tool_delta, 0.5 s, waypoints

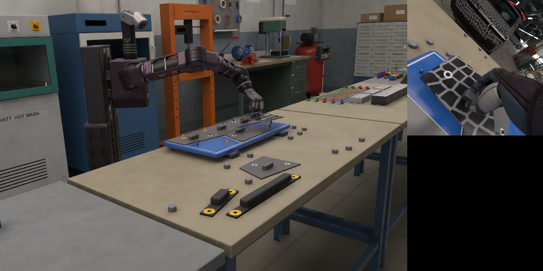R 226 365 1696, -1 100 0, 73 0 -68, 13, tips 13 22 104, 19 48 105, 5 48 105, -8 36 47, -18 35 43. Base. Camera 468, -1 26 97, 100 3 0

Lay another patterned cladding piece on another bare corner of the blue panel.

R495499497500500500487t501513496i500493498m500494498r500499500l500500500 B520515522
